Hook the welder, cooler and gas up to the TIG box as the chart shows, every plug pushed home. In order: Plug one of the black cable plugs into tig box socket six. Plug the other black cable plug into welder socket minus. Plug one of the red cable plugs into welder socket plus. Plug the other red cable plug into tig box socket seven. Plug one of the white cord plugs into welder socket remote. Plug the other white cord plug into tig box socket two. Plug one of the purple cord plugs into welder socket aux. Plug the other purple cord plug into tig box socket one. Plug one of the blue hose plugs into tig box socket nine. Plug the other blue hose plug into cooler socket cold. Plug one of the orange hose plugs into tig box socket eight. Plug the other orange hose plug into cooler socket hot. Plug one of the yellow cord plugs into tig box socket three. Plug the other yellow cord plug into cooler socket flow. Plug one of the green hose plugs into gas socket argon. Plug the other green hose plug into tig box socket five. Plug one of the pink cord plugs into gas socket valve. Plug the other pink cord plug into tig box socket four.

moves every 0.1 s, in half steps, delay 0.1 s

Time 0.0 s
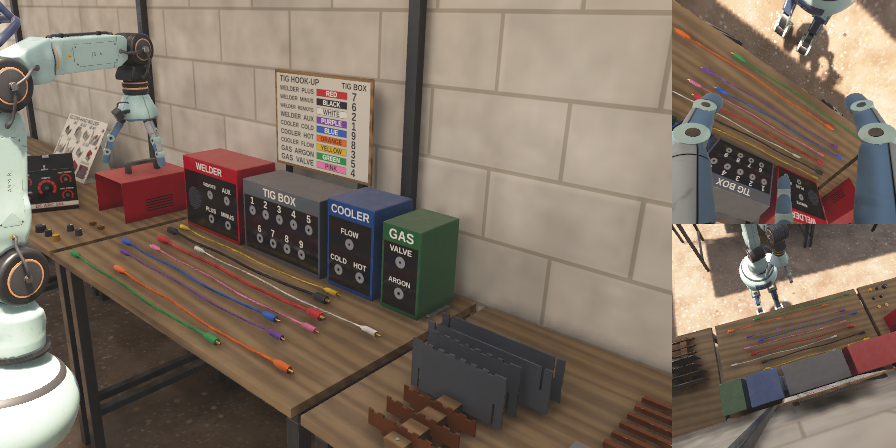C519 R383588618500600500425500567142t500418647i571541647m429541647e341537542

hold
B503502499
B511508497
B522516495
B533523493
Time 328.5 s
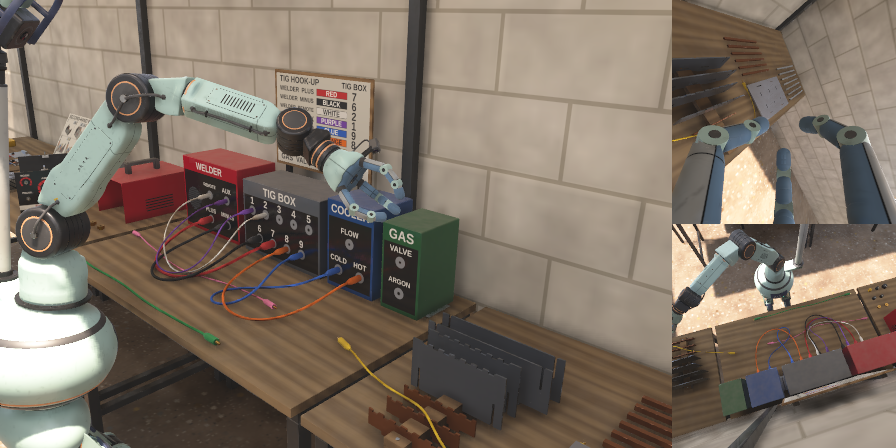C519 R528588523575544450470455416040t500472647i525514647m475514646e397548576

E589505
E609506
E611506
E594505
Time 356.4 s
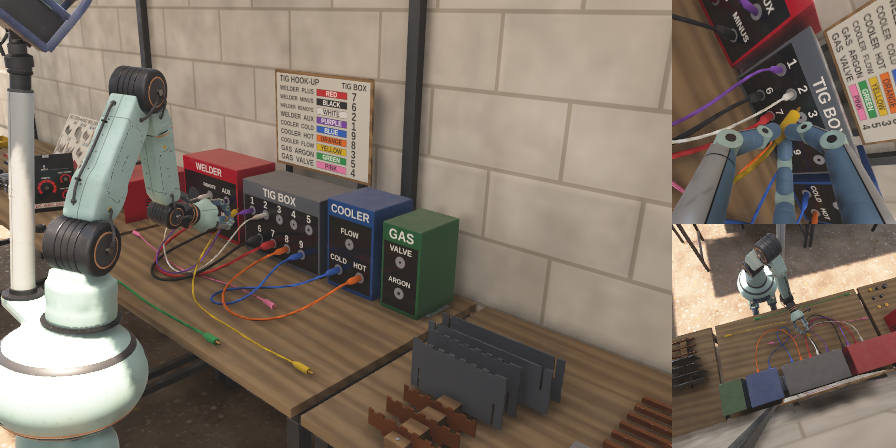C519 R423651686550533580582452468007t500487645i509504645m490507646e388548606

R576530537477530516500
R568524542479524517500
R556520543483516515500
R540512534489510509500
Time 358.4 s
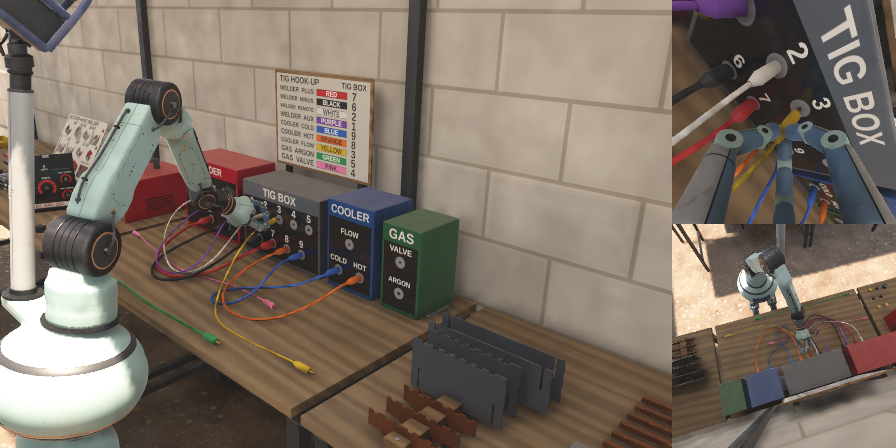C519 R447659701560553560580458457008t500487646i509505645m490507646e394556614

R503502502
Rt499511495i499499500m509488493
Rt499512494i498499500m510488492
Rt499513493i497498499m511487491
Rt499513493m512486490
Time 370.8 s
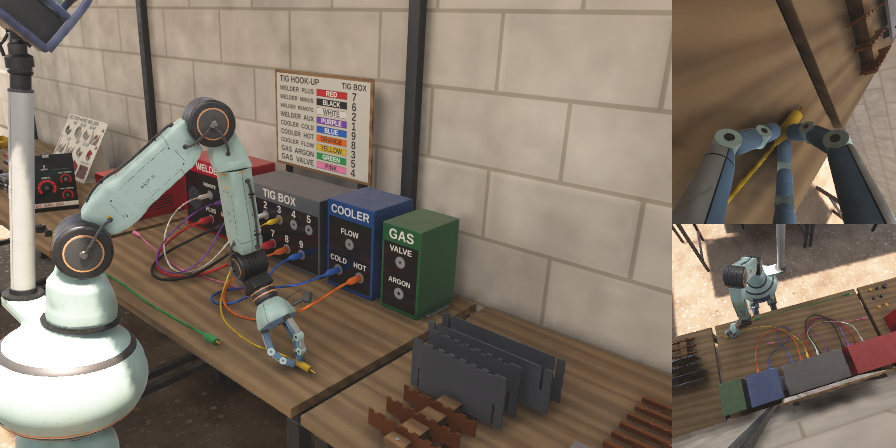C519 R480692558548574453466467412010t500486645i510505644m488508645e431562584

R488448511t500503499i499499500m504496498
R489450509t500504498i498498499m505495497
R494468505t500505497i497498498m507494496
Rt500506497i496497498
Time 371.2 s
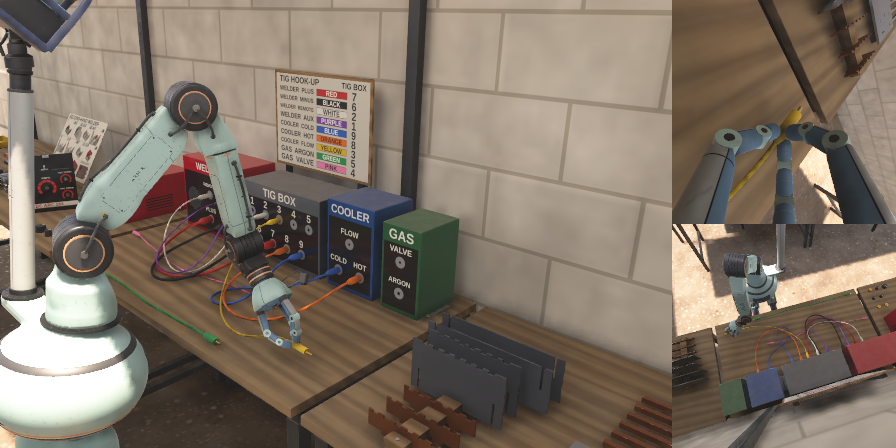C519 R478681561548574453466467412009t500486645i509505644m489507645e422553583

hold
Rt500506498m507494496
Ri498499499m507493496
hold
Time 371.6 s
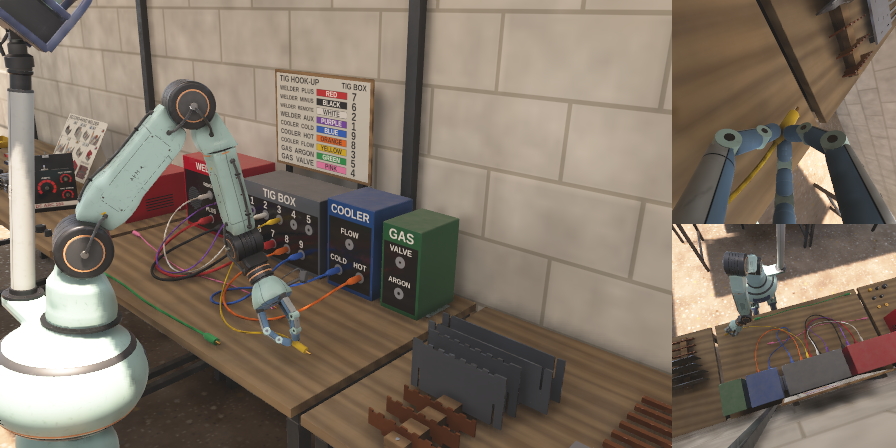C519 R478681561548574453466467412007t500487645i507504643m489507645e421552582

hold
hold
R502490504496494495500
R503476509490488490500
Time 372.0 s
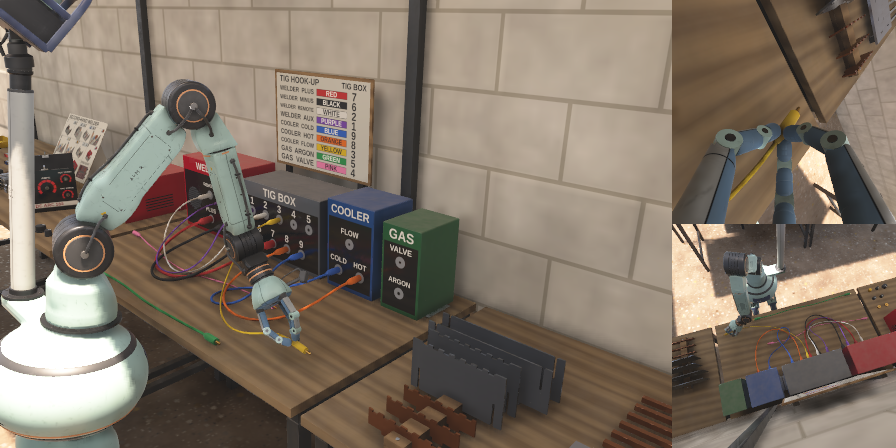C519 R478681561549574453466466412007t500487645i507504643m489507646e421552582

R505464518486482485500i499499499m506492496
R506456526485474480500
R506454531484470477500
R505454535486468478500
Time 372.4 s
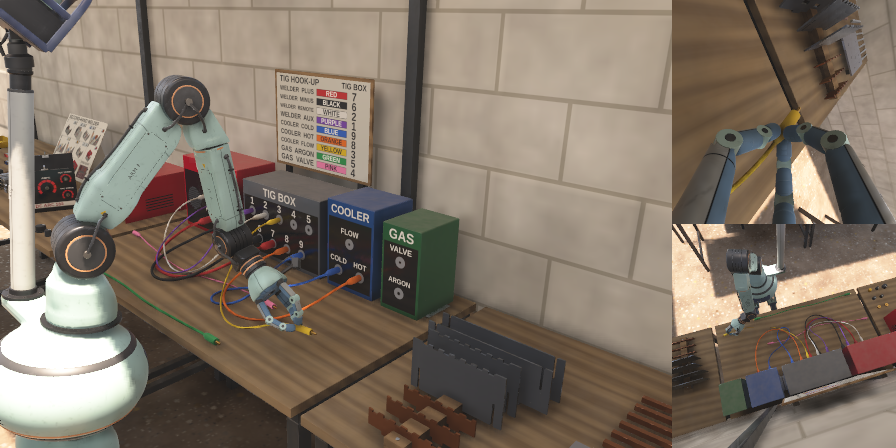C519 R480672565565561455476460411007t500487645i507504643m489506646e417550585

R506454538490466479500t500508496i498498499m507491495
R505456542492466480500t500507497i500499500m506492496
R507456553490468483500t500508496i498498499m507491495
R511454566489468485500t500507496i500499500m506492495
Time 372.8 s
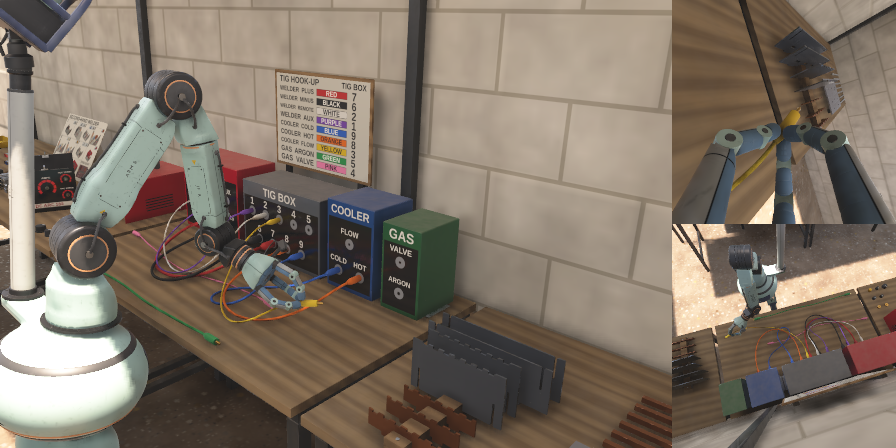C519 R481662575583547469492456411007t500487645i507503643m489506646e413548586

R513456574491466489500
R513462577494464491500t500508496
R511470576498460496500t499509496i498498499m508491495
R509478572501458498500t499510495i497497498m509490493
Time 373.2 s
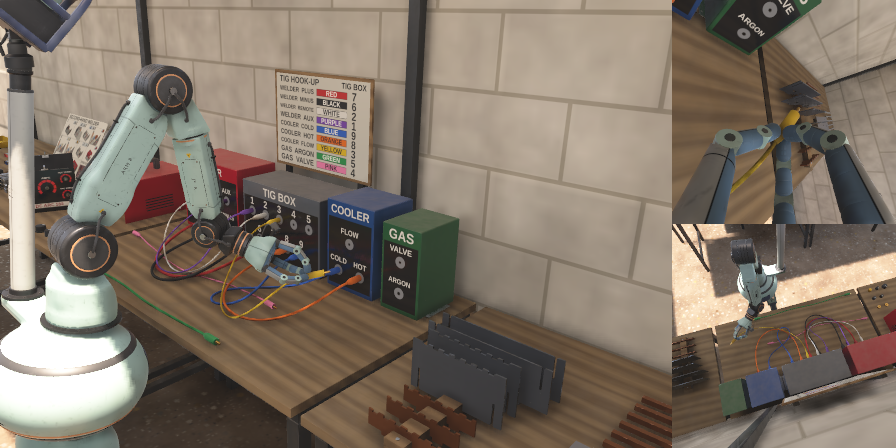C519 R484652592592538489511450414006t500487645i507503643m489506646e407545586

R508484563503458499500i496497498m510489493
R508492556502460501500
R507498551504460501500t499510494i497498498
R503502546508458498500
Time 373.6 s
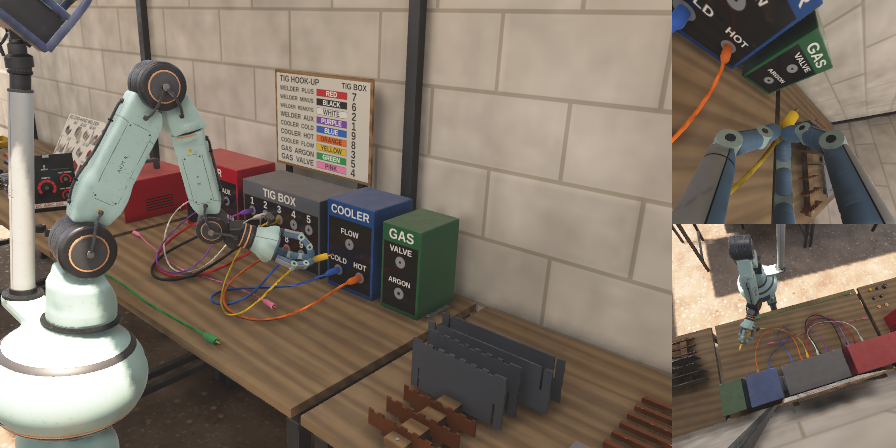C519 R486649606591538518536451421005t500487645i506502643m489506646e405542583

R498508545509460494500
R497512551507462493500
R507518565502464501500t499509495i499499499m510489492
R521524575496468509500
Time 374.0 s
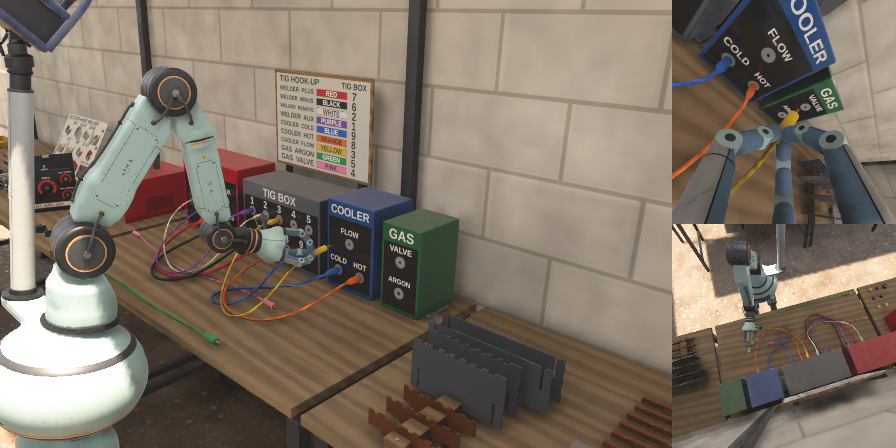C519 R486651618583533545556452432004t500489644i506502642m489506646e411545582

R532528577489470517500
R539530575484474520500
R541524567484482520500
R540518554484488516500t499510495i499500500m511488492
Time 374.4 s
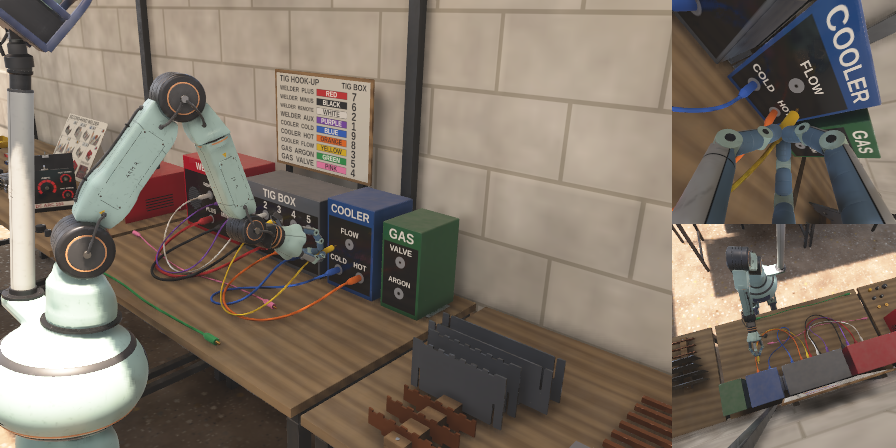C519 R493657636567547557574455450004t500489644i506502642m489506646e415548584

R532510539
R521504522498498503500
R510502510t499508496i502502502m509489493
Rt499506497i504503502m508491494
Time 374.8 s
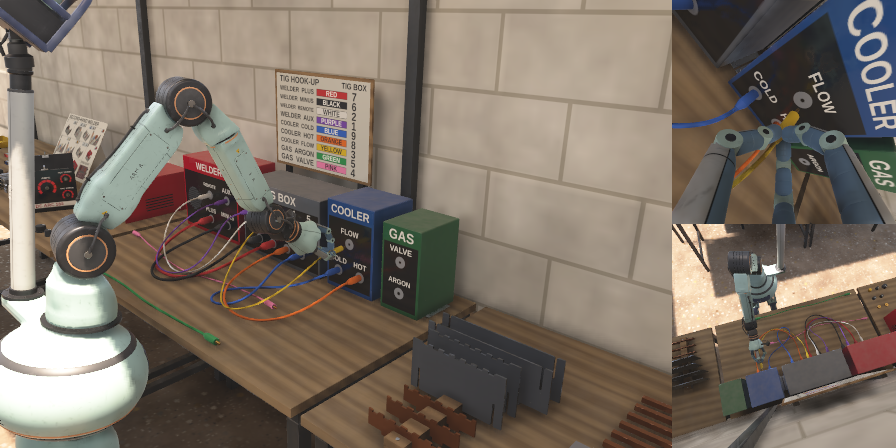C519 R499659643562554557578457456004t500489644i506502642m489506646e418551586

Rt499506497
Rt500503499i499500499m506494496
Rt500502499i499500499m505496497
hold
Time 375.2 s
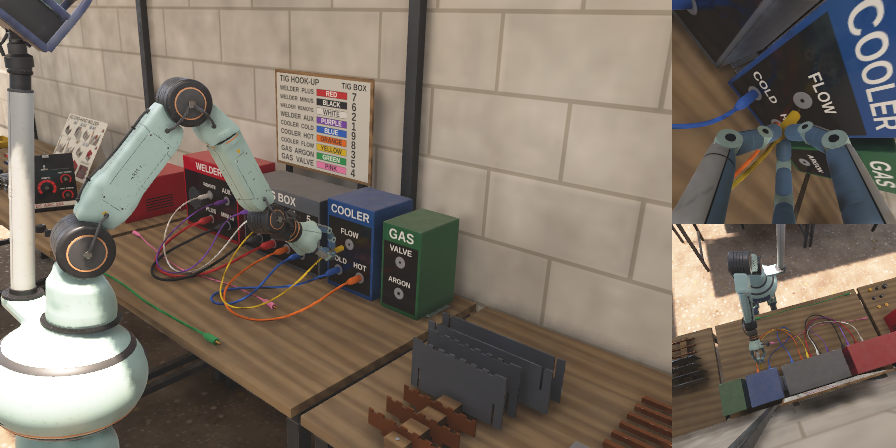C519 R499659643562554557578457455007t500488645i508504643m489506646e418551586

hold
Rt500504498i499500500m504495497
hold
R502500504500498500500
R503498509500494500500
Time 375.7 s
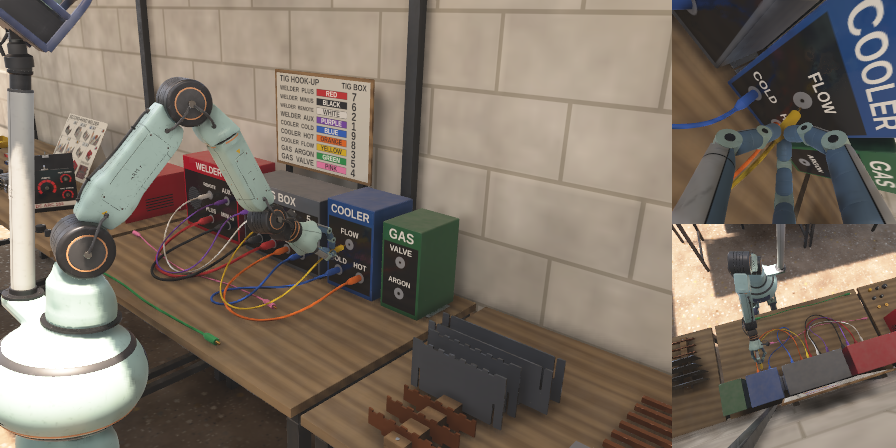C519 R499659643562554557578457455006t500487645i507504643m489506645e418551586

R507498512500492500500
R509500511499492502500
R510502510
R508502506500498500500
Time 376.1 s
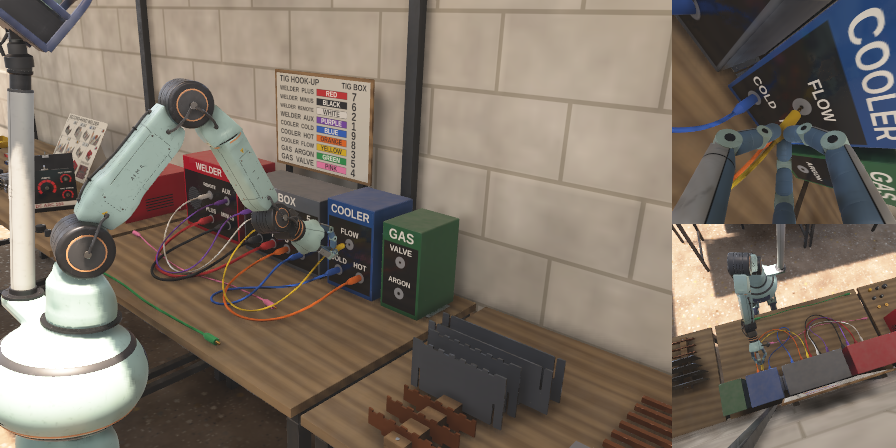C519 R500659645559554560581457460006t500487645i507504643m489506645e419552586

R505504503
R508504503
hold
hold
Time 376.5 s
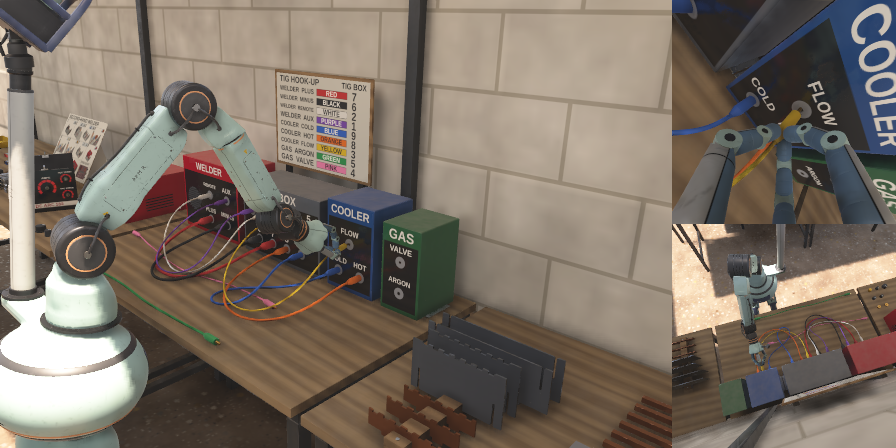C519 R502660646558554560581457460006t500487645i507504643m489506645e421554587

Rt500505498i499499500m505494497
Rt500507497i497498499m506493496
Rt500505498i499499500m505494497
Rt500506497i499499499m506493496
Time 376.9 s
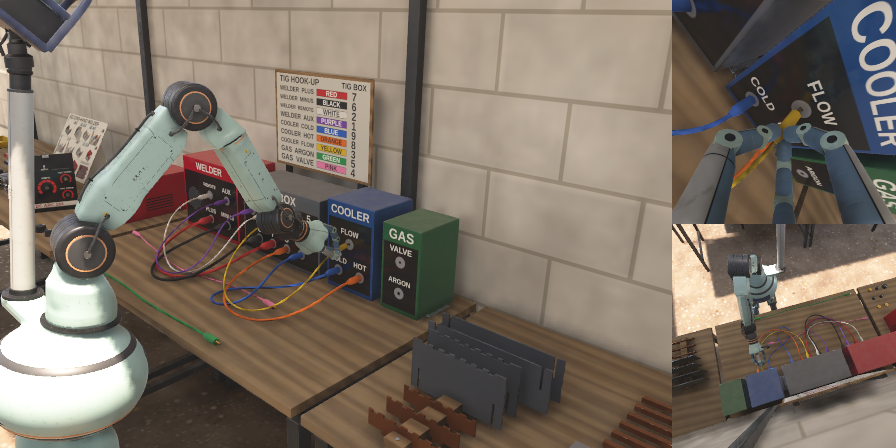C519 R502660646558554560581457460006t500488645i506504643m489506645e421554587

Rt500504499i502501501m504495498
hold
Rt500504498i501500500
R500500500i499500500m505495497
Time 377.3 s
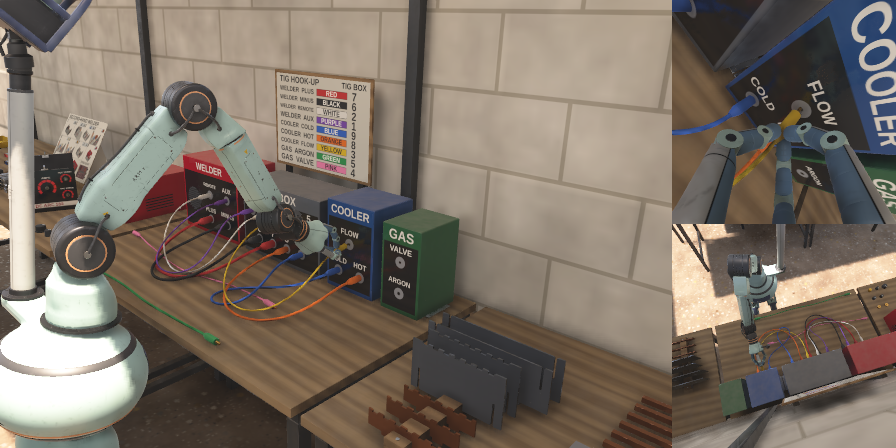C519 R502660646558554560581457460007t500488645i508504644m489506646e421554587

R497500498
R493502493t500505498i499499500
R491500492
R495500494
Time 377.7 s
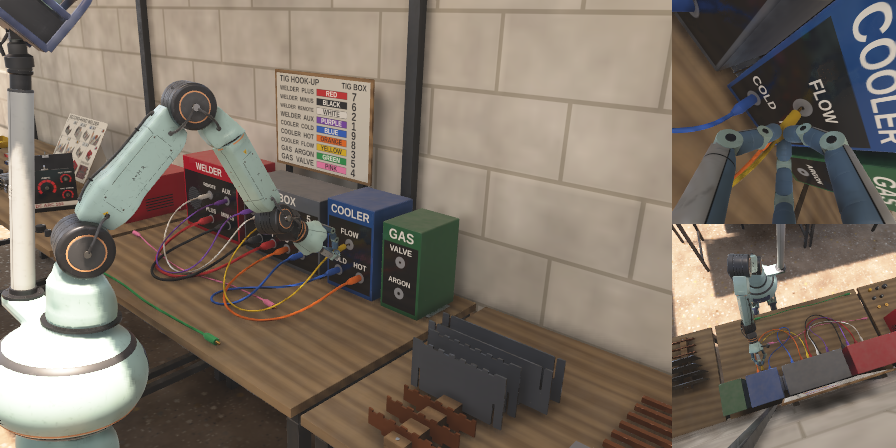C519 R501660645558554560581457460006t500488645i507504644m489507646e420553587

hold
hold
hold
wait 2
R502498504500504500500
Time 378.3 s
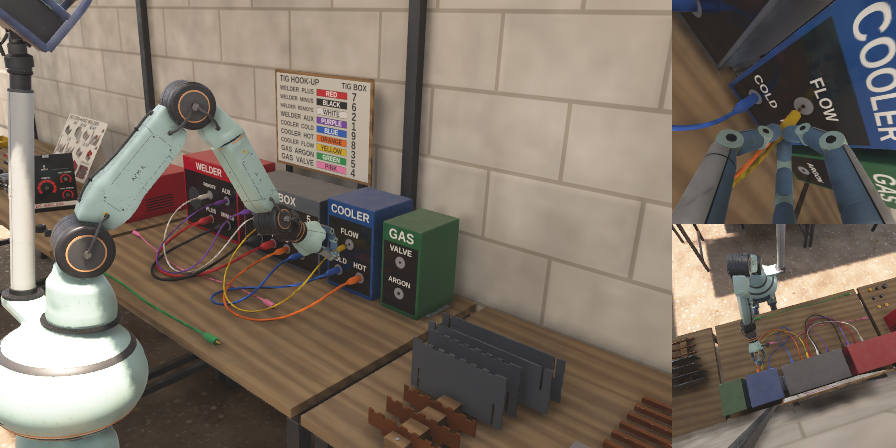C519 R500660645558554560581457460005t500488645i507504644m489507646e420553586

R502496508499506502500
R504498508
R507502505498502499500
R506504502
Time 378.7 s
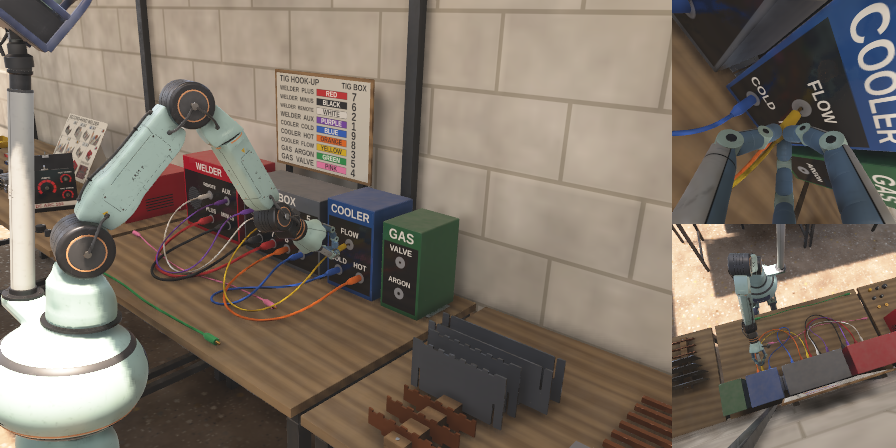C519 R501659646560555558580457458005t500488645i507504644m489507646e420553587

R505502503
hold
Rt500504498i501501500
Ri500500499
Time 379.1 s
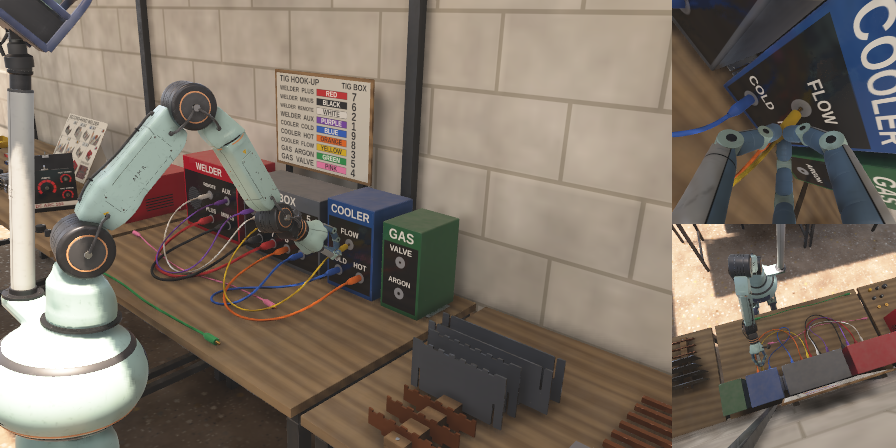C519 R502660647560555558580457458005t500488645i507504644m489507646e420554588

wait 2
R502502501
R504502501
R504502501
hold
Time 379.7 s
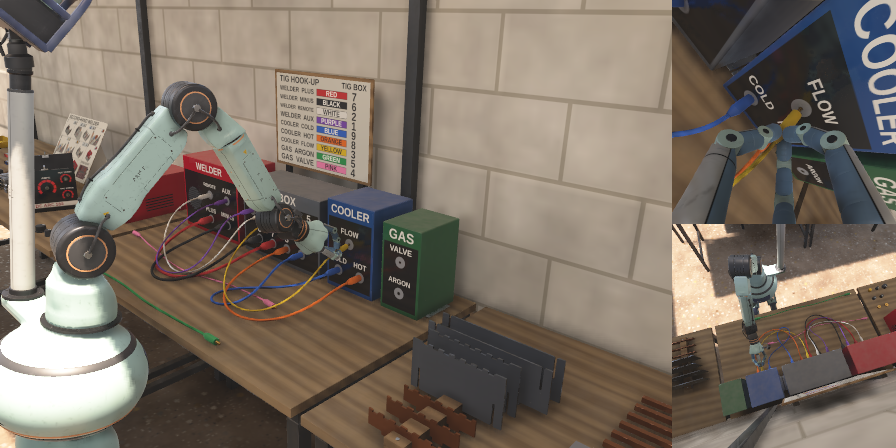C519 R503660647560555558580457458005t500488645i506503643m489507646e420554588

Rt500505498i499500500m506494497
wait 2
R502492508488504511500
R505486513479506520500i501500501m505495497
R510486514487506513500t500504498
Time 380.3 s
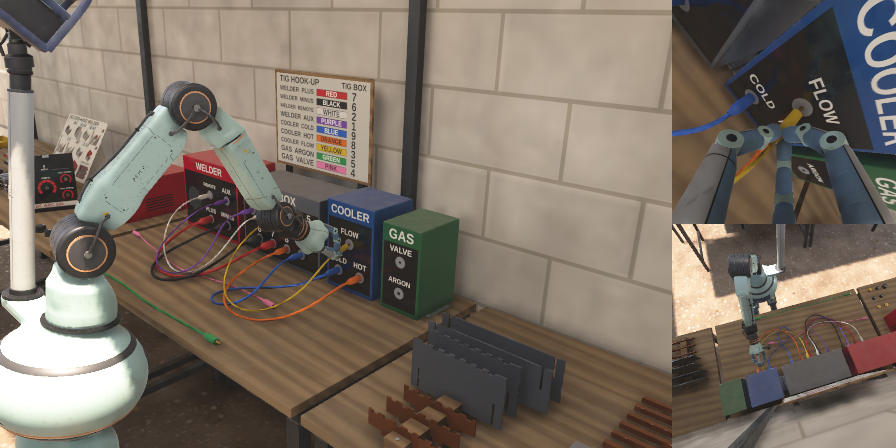C519 R503660647559559555581458459005t500488645i506504643m489506646e419553588

R514496512i500500501
Ri499500500
hold
hold
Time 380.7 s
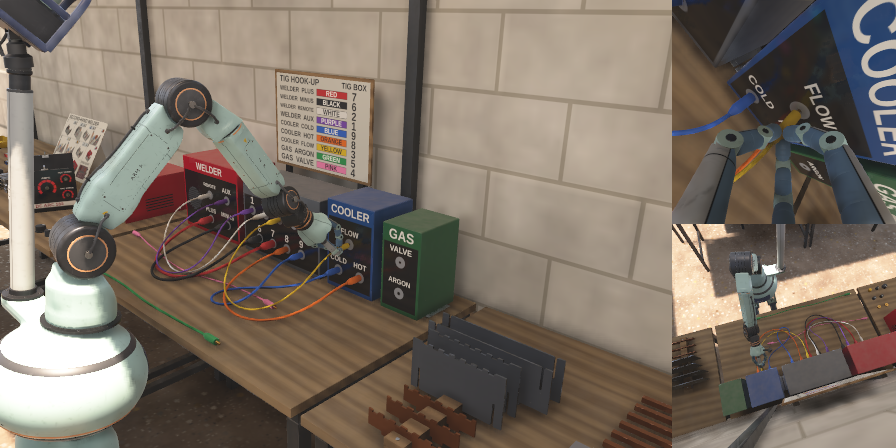C519 R503658648557566550582460459006t500488645i506504644m488505646e418552588

hold
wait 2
R502500504t500502499m504498498
R500500500t500501500m501500500
R500500500t500498500i502501500m498501500
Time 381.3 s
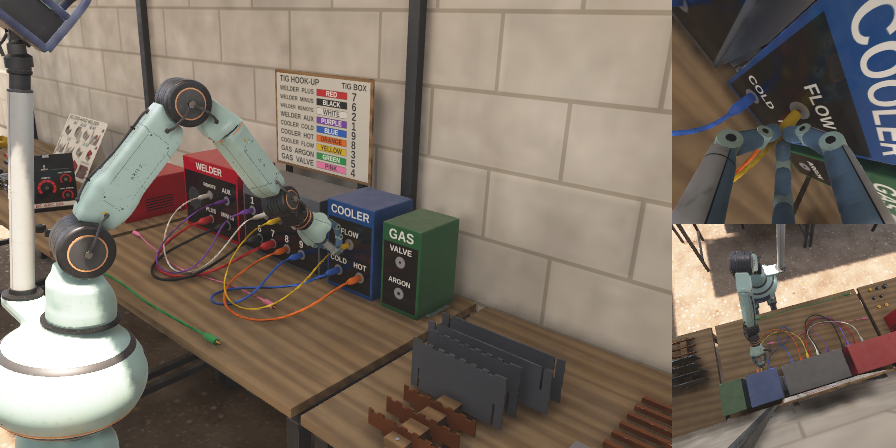C519 R503658648557566550582460459006t500488645i506504644m488506646e418552588

R500500500503500499500t500496500i504502500m496502500
R500504500510498492500t500491500i509505501m493504499
R500508500516498484500t500491501i510506502m493504500
R503508499518498481500t500495501i509505502m496503500
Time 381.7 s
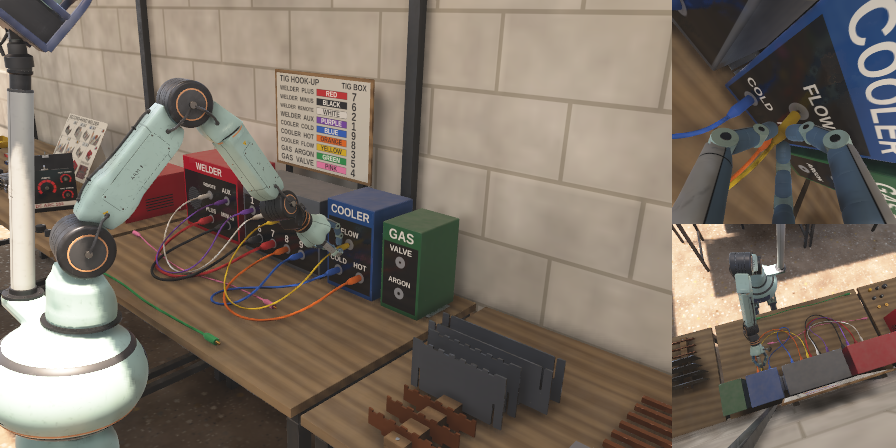C519 R503658648559561554581459458017t500482645i511507644m483508646e418552588

R503508499521498480500i506503502
R501508498521498480500
R500508500520498482500i502501501
R502508501520498482500
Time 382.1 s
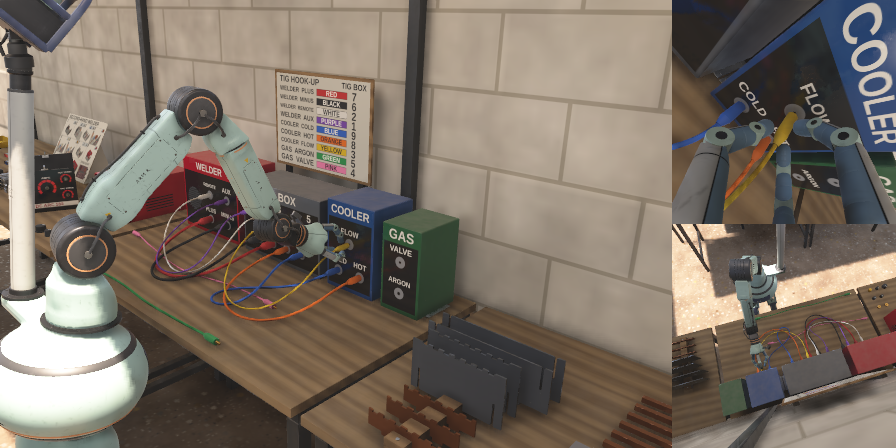C519 R504660648565543562575454453027t500478646i518510646m481511646e423557589

R502508501520498482500
R500506500512498489500
hold
R500500500501500498500
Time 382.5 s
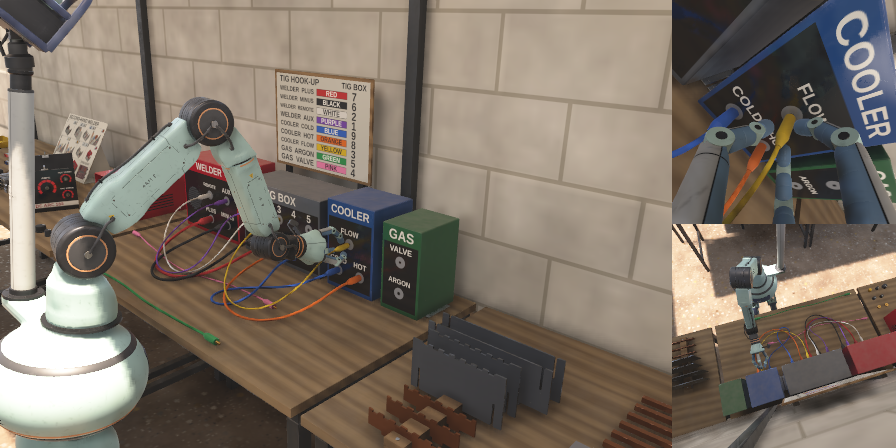C519 R504661649568529567571452449028t500478646i519511646m481511646e428563591

hold
hold
R497500501t500504500i496498500m504498500
hold
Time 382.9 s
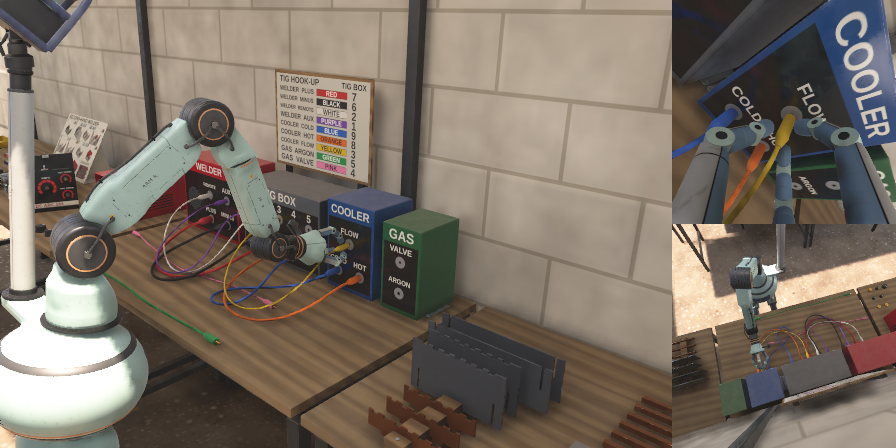C519 R504661649568529567571452448028t500478646i519511646m481511646e429563591

Rt500504500
Rt500504500i496498500m504498500
Rt500504500i496498500m504498500
Rt500504500i496498500m504498500
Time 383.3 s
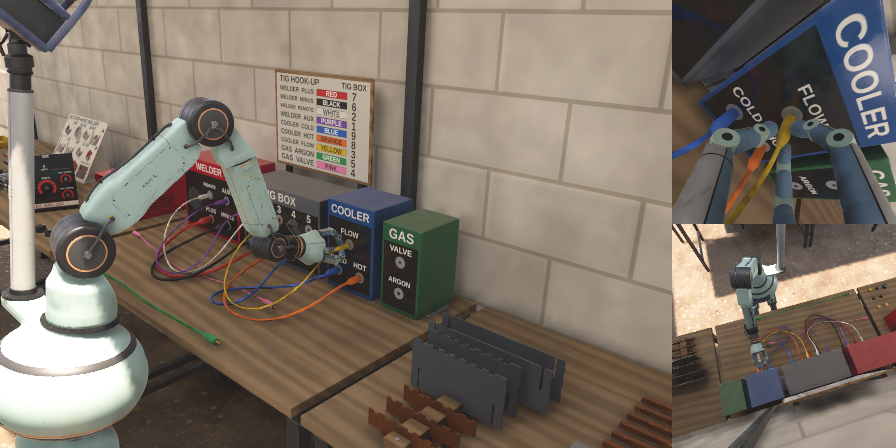C519 R504661649568529567571452448017t500484646i514508646m485508646e429563592

R500498500t500500501i496498500m500501500
R503496502t500499500i496497500
R507498507t500513493i485491490m517490490
R509502511t500526484i473484478m531482476
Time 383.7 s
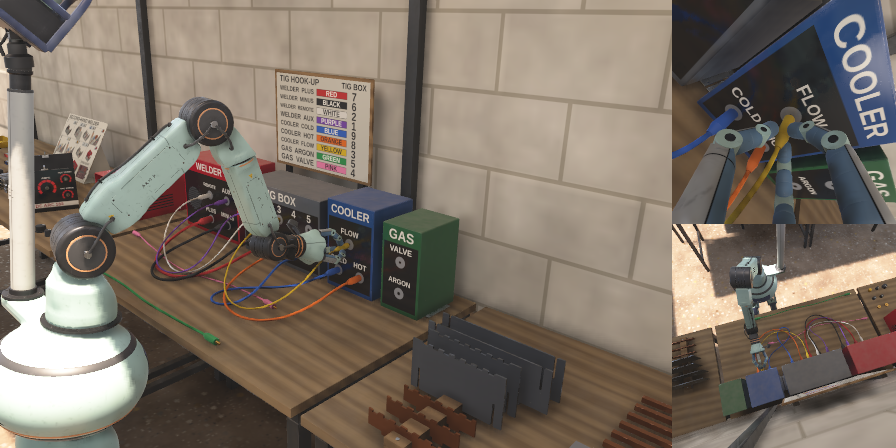C519 R504660649568529567571452448014t500484647i510506647m485509647e428563591

R511502512t500526484i474485478m532481476
R514502515t500528482i472484476m533480472
R518504517t500531479i469483472m536478468
R518504517t500533476i465480465m539478463
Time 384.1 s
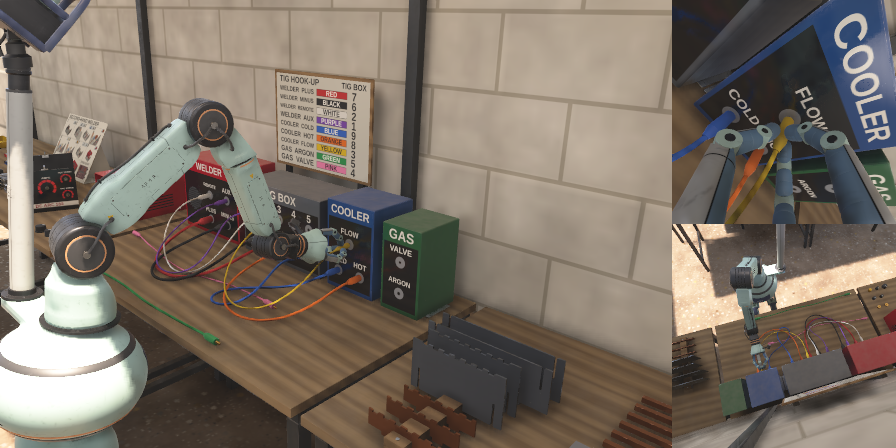C519 R505660650568529567571452448009t500487646i508505644m488507645e429564592

R518506517
Rm538477463
R513508513
hold
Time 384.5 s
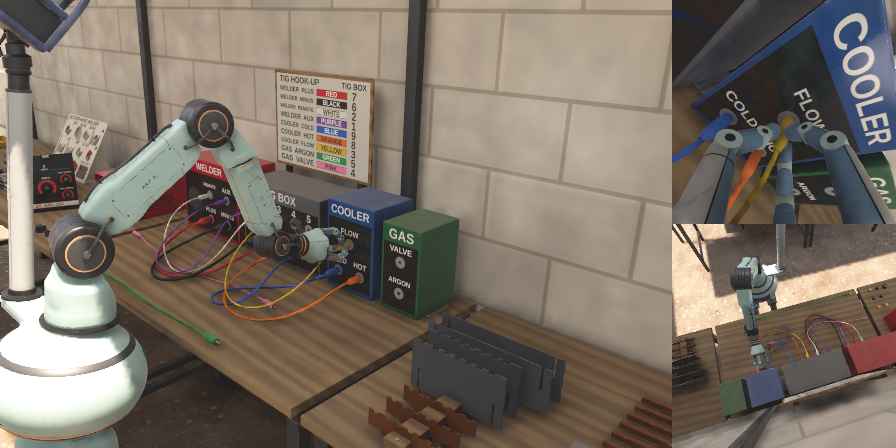C519 R506660651568528567571452448008t500487645i508505644m488508645e429564592

hold
R505504506
R500500500t500525484i472484476m531481475
R498500499t500509496i489494494m512493494
Rt500499500i501500500m499500500
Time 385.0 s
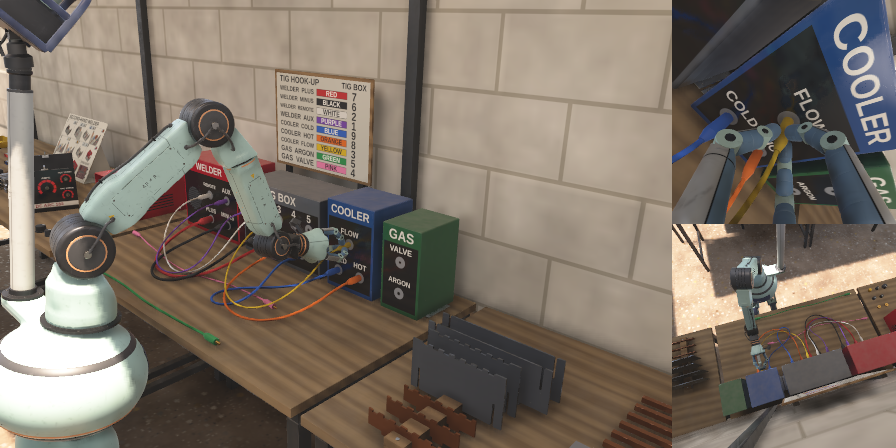C519 R506660651568528567571452448009t500487645i508505644m488508645e429564592

Rt500497500i503501500m498501500
Rt500495499i504502499m496502499
Rt500491500i510506501m493503500
Ri511506502m492503501
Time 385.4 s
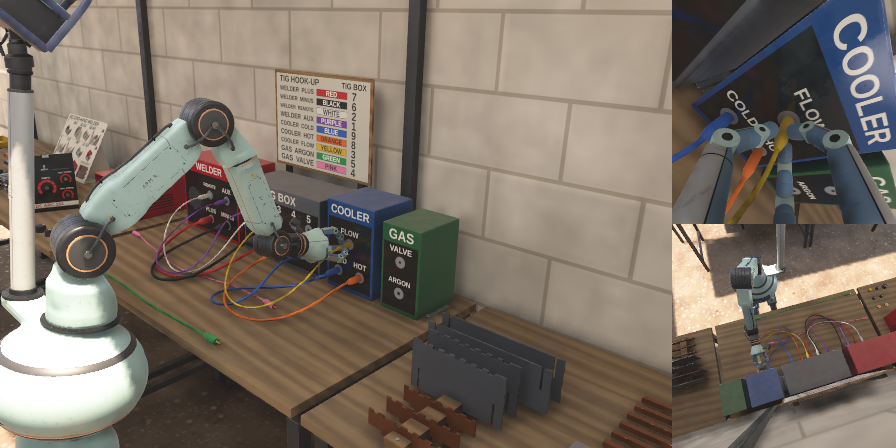C519 R506660651568529567571452448015t500483645i511506645m485510646e429563592

Rt500495501i508505502m495502501
hold
R498500499
R496498495
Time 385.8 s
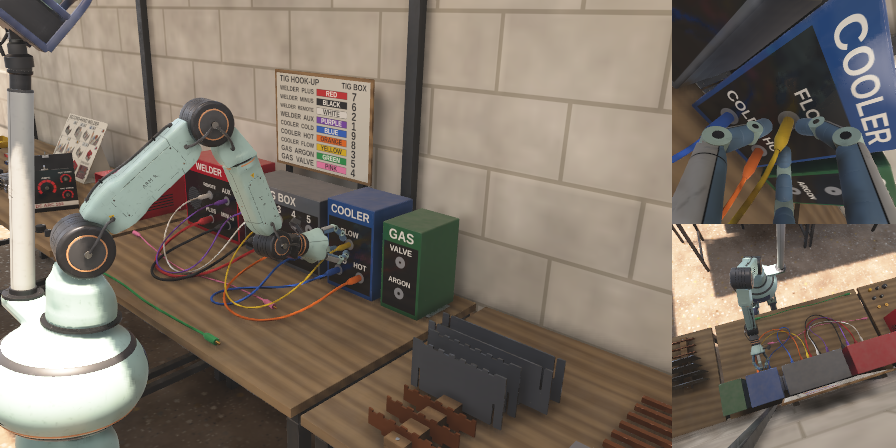C519 R506660651568529567571452448032t500476646i520512646m479512646e429563592

R482490480
R462480464
R438472446499506502500
R417474434498516503500
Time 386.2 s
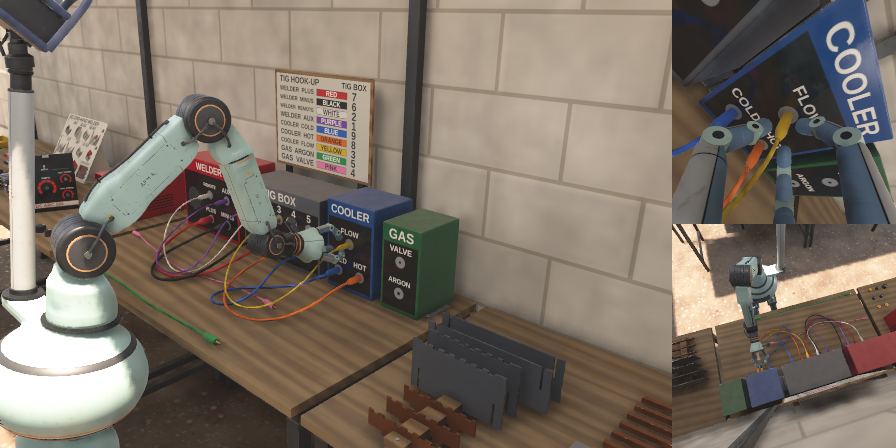C519 R501658647568529567571452448032t500476646i521512646m479512646e426560590

R405488440495530507500
R404506449492542509500
R407518456490548510500
R412520459492550512500
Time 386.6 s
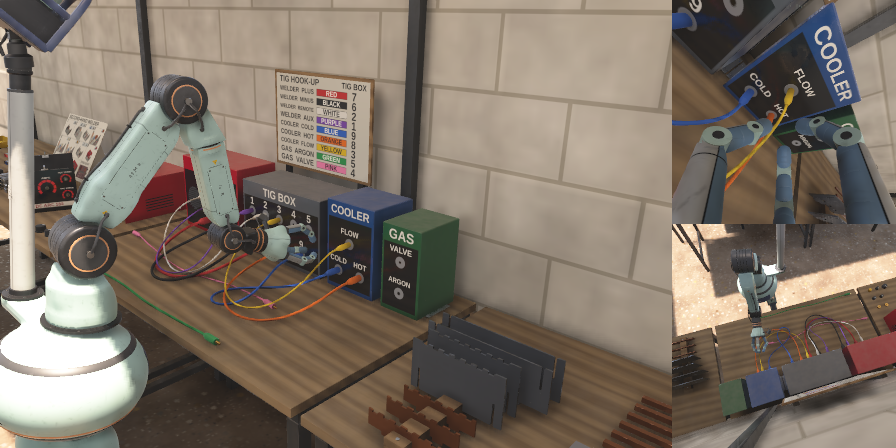C519 R482655633579534551561453436032t500476646i521512646m479512646e413550590

R418520464492550512500
R420520465492552512500
R415520464495552514500
R409522460498550513500
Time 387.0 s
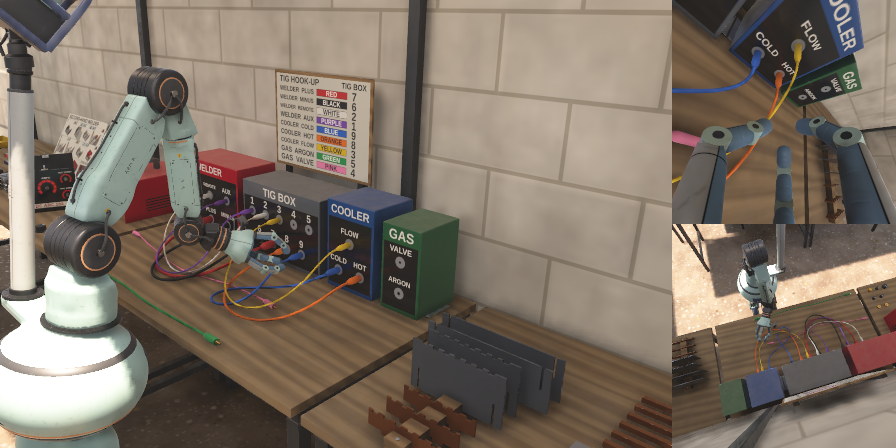C519 R463660624588544517538454420032t500476646i521512646m479512646e400547598

R407522459501550513500
R408522457503552514500
R412522459503552514500
R412524462503552514500
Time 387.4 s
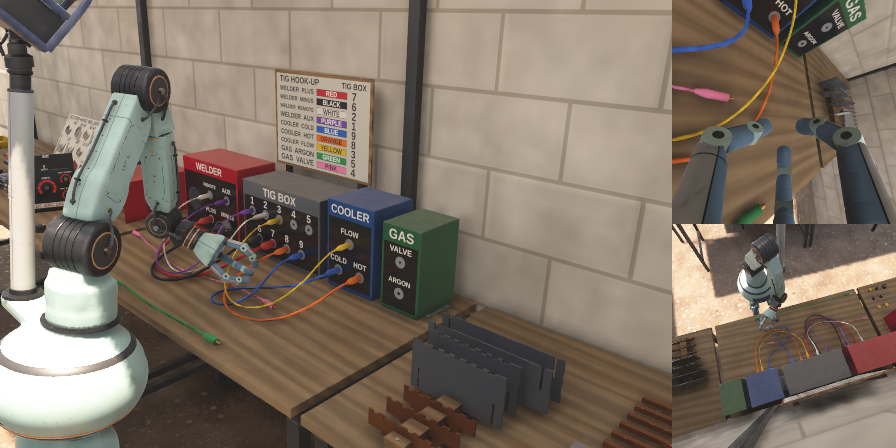C519 R443665614584553486511458410032t500476646i521512646m479512646e389547604

R414524463503550514500
R413526460505550513500
R419534455508552513500
R431544453507548512500
